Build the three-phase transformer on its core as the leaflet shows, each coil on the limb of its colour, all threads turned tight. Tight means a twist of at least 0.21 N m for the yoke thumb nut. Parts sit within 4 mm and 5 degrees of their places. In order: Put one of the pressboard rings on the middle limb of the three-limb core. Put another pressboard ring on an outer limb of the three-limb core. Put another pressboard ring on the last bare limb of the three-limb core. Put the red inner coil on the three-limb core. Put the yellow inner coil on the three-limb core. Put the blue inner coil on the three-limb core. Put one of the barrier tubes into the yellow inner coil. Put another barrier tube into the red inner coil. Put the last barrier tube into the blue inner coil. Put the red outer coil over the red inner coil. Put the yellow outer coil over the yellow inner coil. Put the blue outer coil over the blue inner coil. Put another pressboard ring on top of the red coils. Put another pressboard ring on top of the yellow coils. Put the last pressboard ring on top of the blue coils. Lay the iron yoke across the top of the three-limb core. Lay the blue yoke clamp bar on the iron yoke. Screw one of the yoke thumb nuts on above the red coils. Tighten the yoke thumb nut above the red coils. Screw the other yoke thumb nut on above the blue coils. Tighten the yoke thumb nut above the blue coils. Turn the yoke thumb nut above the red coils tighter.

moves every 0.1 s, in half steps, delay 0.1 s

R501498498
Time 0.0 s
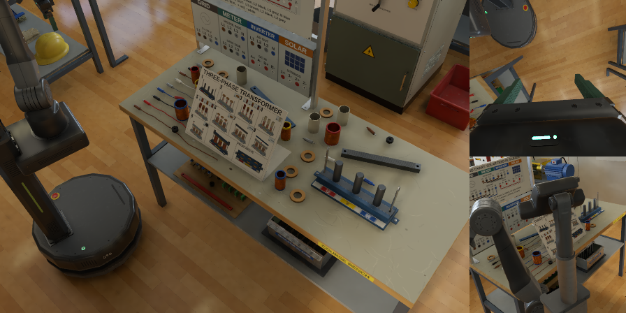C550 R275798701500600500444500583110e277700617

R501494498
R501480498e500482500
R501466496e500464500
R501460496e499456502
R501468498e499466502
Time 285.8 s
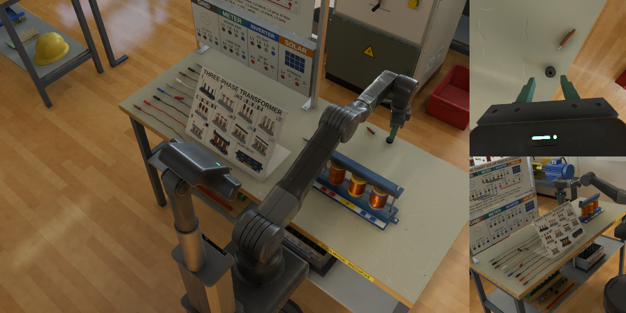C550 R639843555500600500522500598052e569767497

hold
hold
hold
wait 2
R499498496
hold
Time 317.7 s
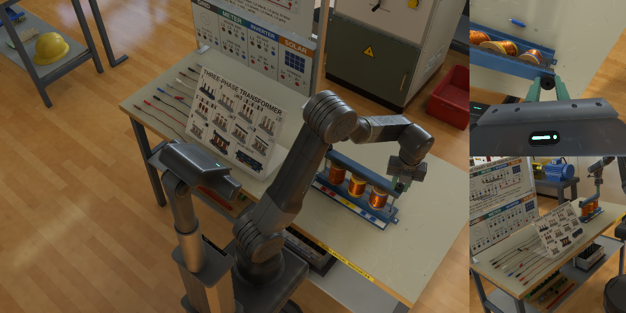C550 R620814467500600500587500450027e548702444

R496496501500524500500
hold
hold
hold
R499498499500492500500
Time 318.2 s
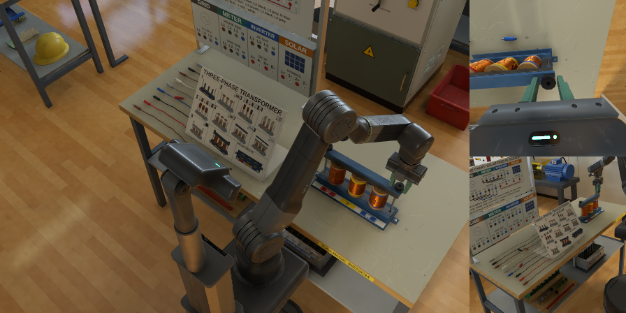C550 R619814468500600500576500434037e547702444

R499498499500454500500
R499498499500414500500
R497498500500396500500
R497498500501392501500
R496498498501392501500
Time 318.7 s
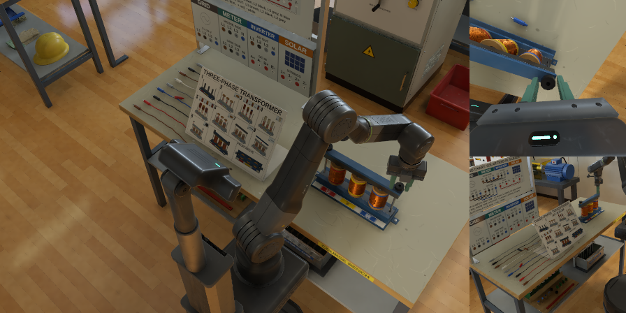C550 R619814468500600500600500492037e548702444

R497498497501392499500
R499498499501392499500
R499498499500392500500
R497500500500392500500
R497498500500392500500
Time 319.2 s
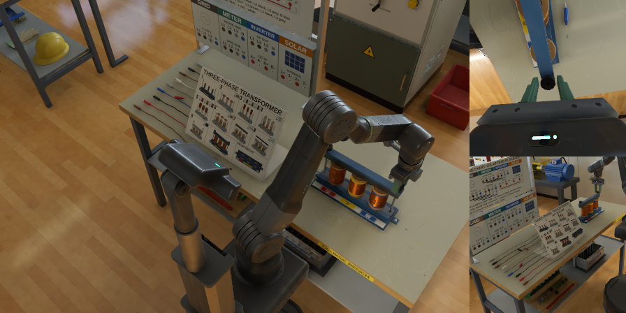C550 R620814468500600500560500580037e548702444

R497498500500394500500
R497498500500394500500
R496498498500392500500
R497498497500392500500
R499498499501392499500
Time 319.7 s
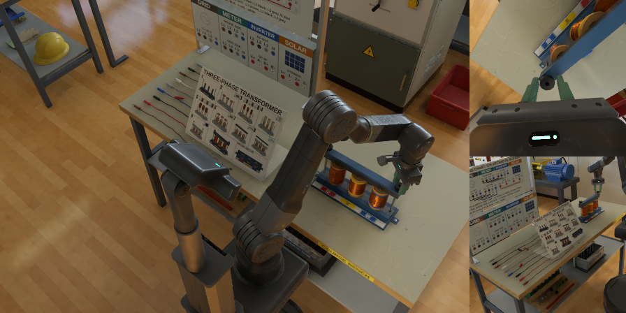C550 R619814468499600500464500593037e547702444

R499498499501392499500
R497498500500392500500
R497498500500392500500
R497500500500392500500
R499498499500394500500
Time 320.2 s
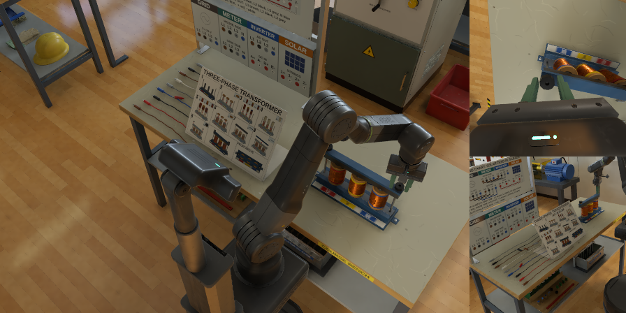C550 R619814468499600500402499519037e548702444

R499498499500392500500
R497498500501392499500
R496500498501392499500
R496498498500392500500
R499498499500392500500
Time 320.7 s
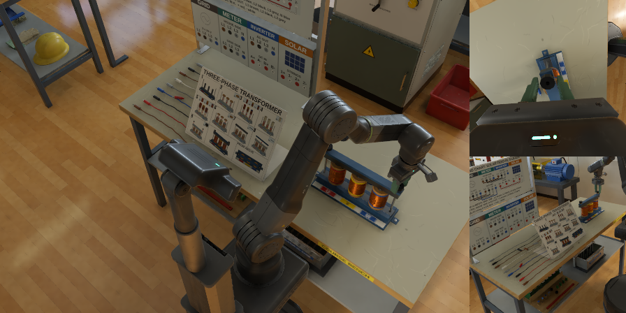C550 R619814468499600500432500427037e548702444

R499498499501394499500
R497498500501394499500
R497498500500400500500
R497498500500436500500
hold
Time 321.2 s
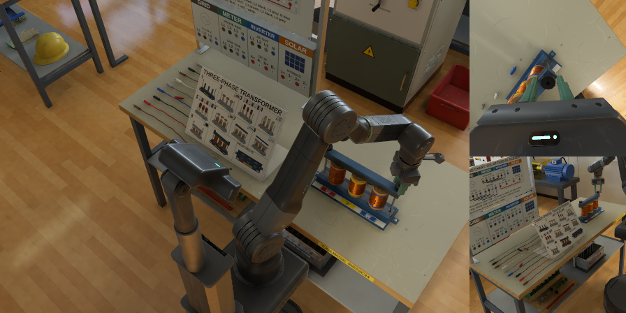C550 R619814468499600500519500402037e548702444

hold
R499498499500500500462
hold
hold
hold
hold
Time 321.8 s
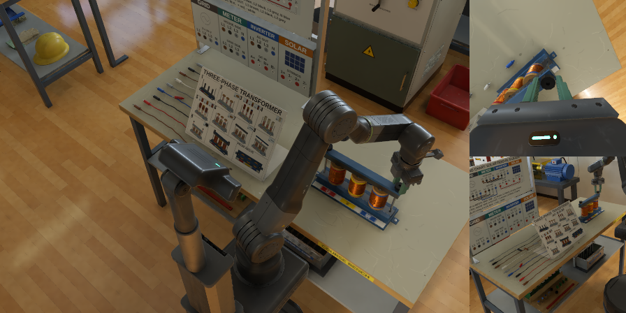C550 R620814467499600500523500403028e548702444

hold
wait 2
R497498500500544500500
R497498500500588500500
R497498500500604500500
R497498500500604500500
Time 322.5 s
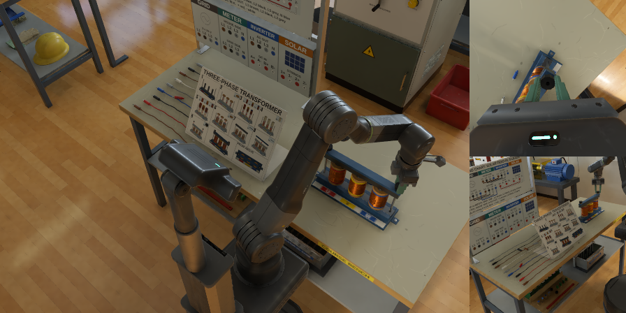C550 R620814468499600500472500404027e548702444

R497498500500604500500
R497498500500606500500
R496498498500606500500
R496498498499604501500
R496498498499604501500
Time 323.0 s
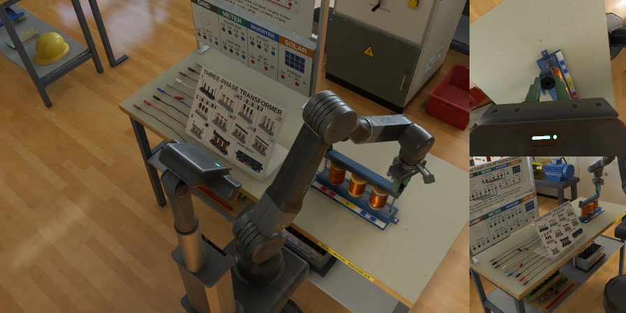C550 R620814468500600501405500470027e547701444

R496498498499606501500
R496498498499606501500
R496498498499604501500
R496498498499604501500
R496498498500606503500
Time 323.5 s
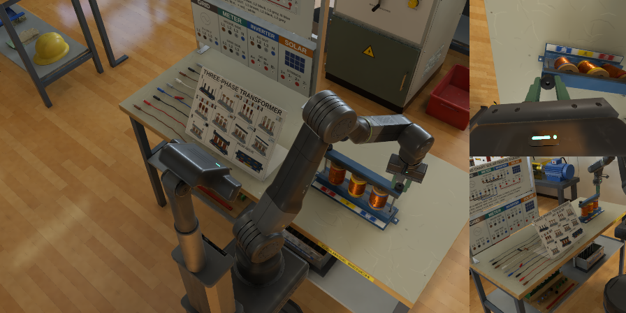C550 R620814468500600500428500570027e547701444

R494498500500606503500
R494498500500604503500
R494498500500604503500
R494498500500606503500
R494498500501606501500
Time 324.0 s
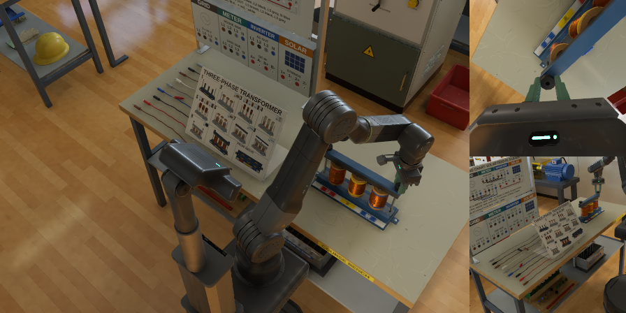C550 R620814467500600500509500600027e547701444

R494498500501606501500
R494498500501606501500
R494498500501604501500
R494498500501604501500
R496498501501606501500
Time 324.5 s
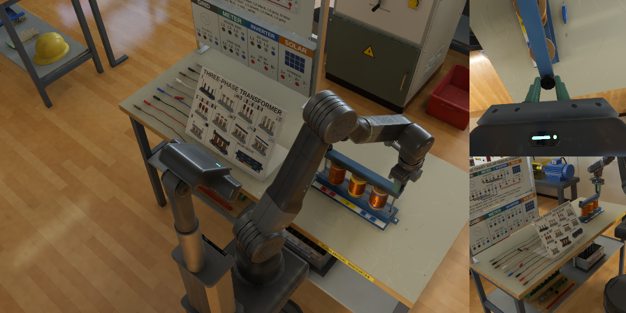C550 R620814467500600500588500548027e547702444

R496498501500606500500
R496496501500606500500
R496496501500606500500
R496496501500600500500
R496496498500564500500
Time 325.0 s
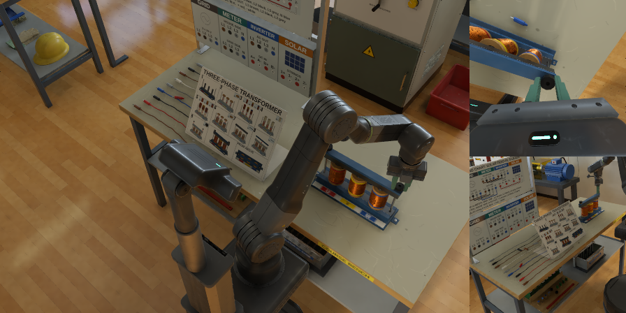C550 R620814468500600500590500456028e548702444

R496496498500526500500
hold
hold
R496496501500526500500
R496496501500546500510
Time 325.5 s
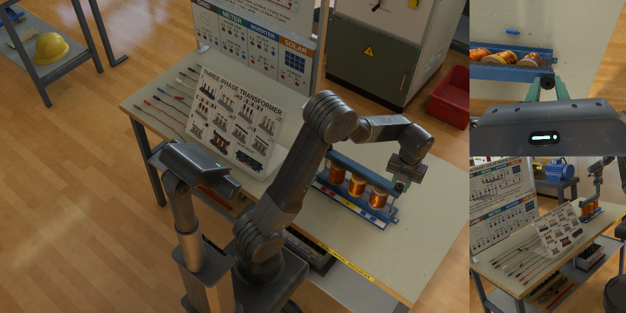C550 R620814467500600500582500443028e547702444

R496496501500536500509
hold
hold
R497498500500496500500
R499500499500462500500
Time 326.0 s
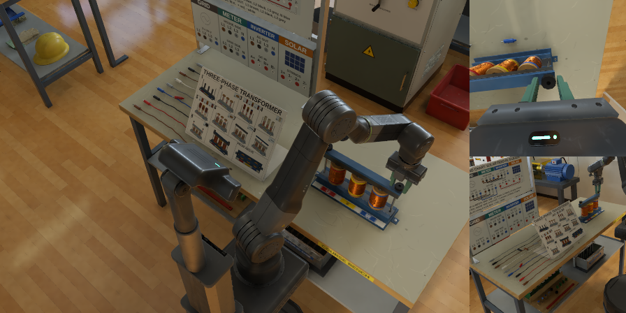C550 R619814468500600500573500432037e547701444

R499500499500424500500
R499498499501408501500
R497498500501406501500
R496498498501404499500
R496498498501404499500
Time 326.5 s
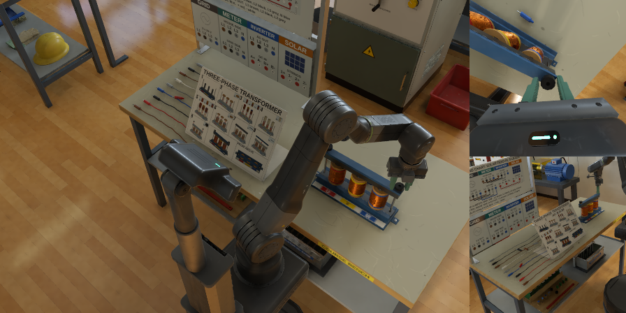C550 R619814468499600500600501506037e547702444

R499498499500404500500
R499498499500404500500
R497498500500404500500
R497498500500406500500
R499498499500406500500
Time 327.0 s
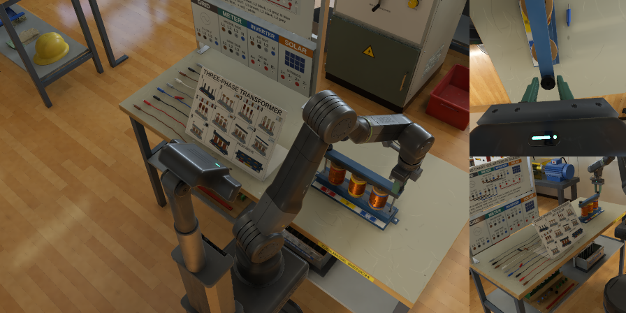C550 R619814468499600500558500582037e548702444

R499498499500404500500
R497498500501404499500
R496500498501410499500
R496498498500444500500
R499498499
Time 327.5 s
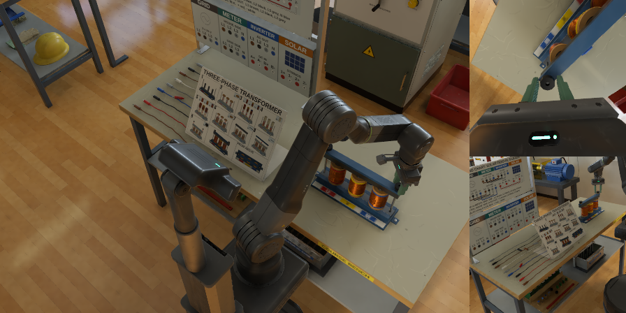C550 R619814468500600500484500599037e547701444

R500498500500498500500
R497498500500500500463
hold
hold
hold
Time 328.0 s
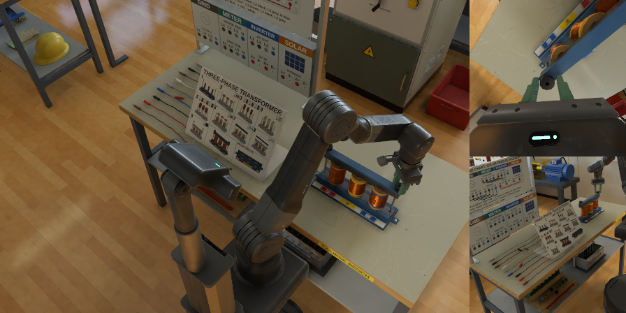C550 R619814468499600500483500598033e547702444

hold
hold
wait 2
R497500500500516500500
R497500500500530500500
R497498500500526500500
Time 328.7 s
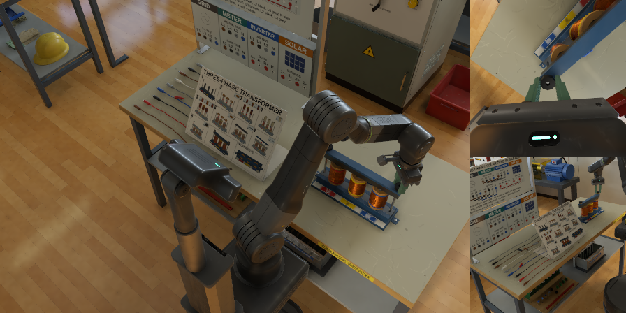C550 R619814467499600500492500600029e548702444

hold
hold
R497498500501504499513
hold
R497498500500502500500
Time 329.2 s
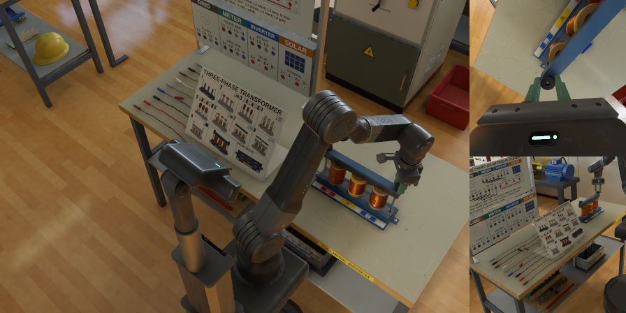C550 R619814468500600500497500600035e547701444

hold
R499496499
R497476500
R493456504500498500510
R468452525500490500500
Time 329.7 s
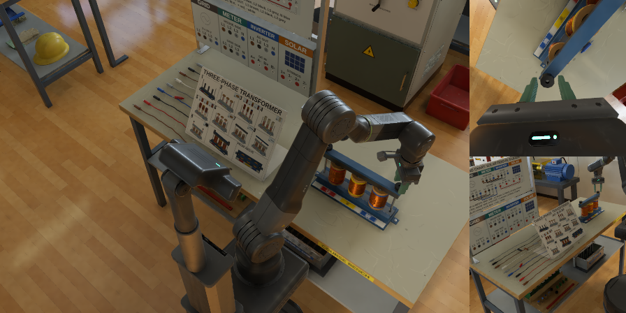C550 R619809468500600500497500600052e545700443

R441460548500480500500
R426474562501474499500
R422486566500472500500
R422492569500470500500
R422496569500470500500
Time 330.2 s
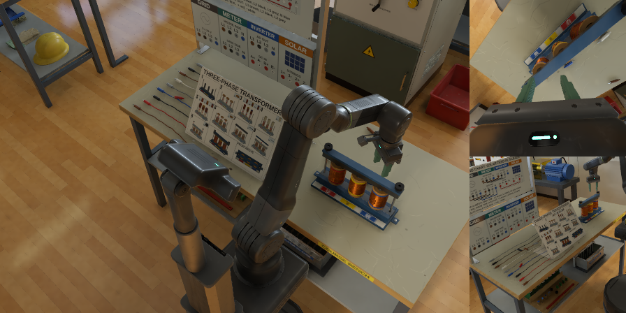C550 R601803484500600500474500596052e532696445

R421498567500472500500
R422500569501472501500
R422500569501472501500
R423502567501472501500
R426502565501472499500
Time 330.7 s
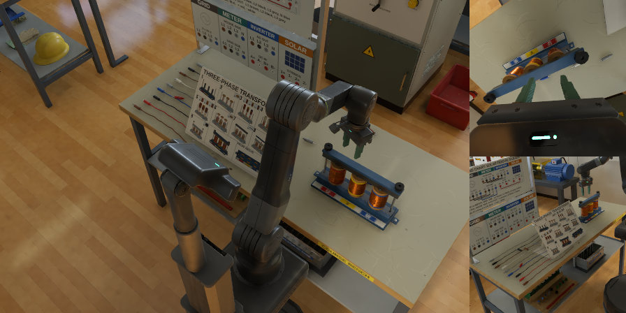C550 R580803503500600500449500586052e524695449

R432504559501474499500
R448504544501480501500
R467504529501488501500
R484502512
R494500503500498500500
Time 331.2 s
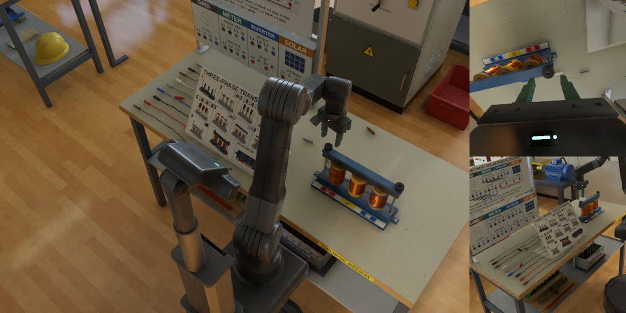C550 R568804514501600500436500577052e520695453

hold
hold
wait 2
R502498496
hold
R502500496
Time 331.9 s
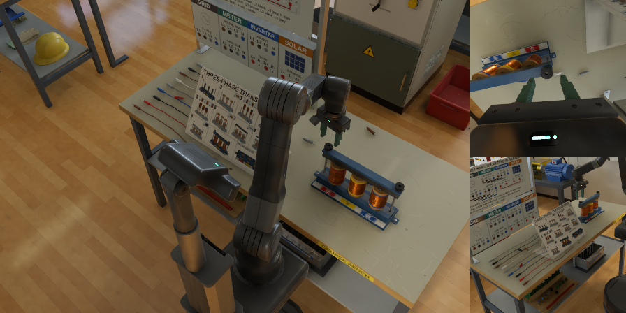C550 R569804514501600500436500577052e520695453

R500500497
hold
R499500499
R496514496501500501500
R493528493
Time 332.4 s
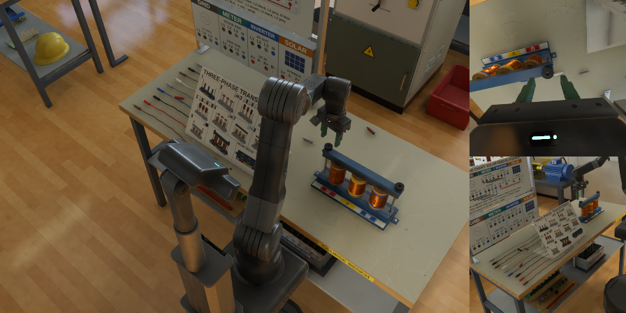C550 R569806514500600500436500577052e520696453

R494532494
R496530496
R497528497
R499522499
R499512499
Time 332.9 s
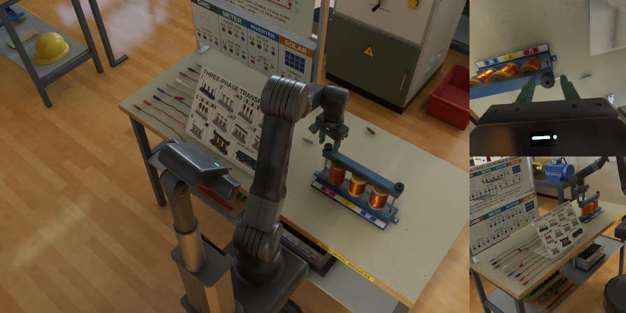C550 R568814513500600501436499577052e522697457

hold
hold
R500498497500500500460
R500498497500500500460
R499498499500500500460
R499500499500500500460
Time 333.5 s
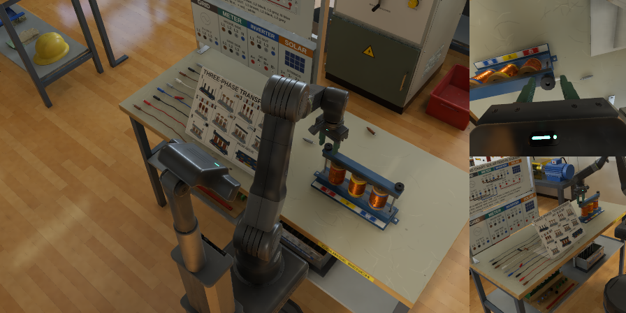C550 R568814513500600500436500577028e522697457

R499500499500500500472
hold
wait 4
R499500499500542500500
R499500499500584500500
R499500499500602500500
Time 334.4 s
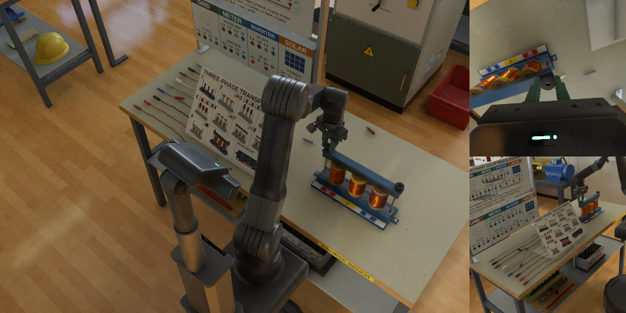C550 R568814513500600500461500592027e522697457

R499500499500604500500
R499500499500604500500
R499500499501598501500
R499500499501564501500
R500500497500528500500
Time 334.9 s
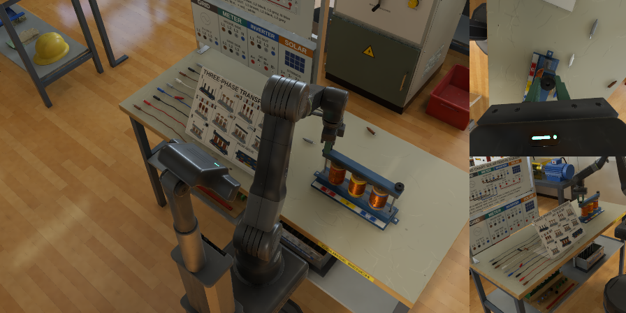C550 R568814513500600500540500592028e522697457

hold
hold
R500498497500502500522
hold
hold
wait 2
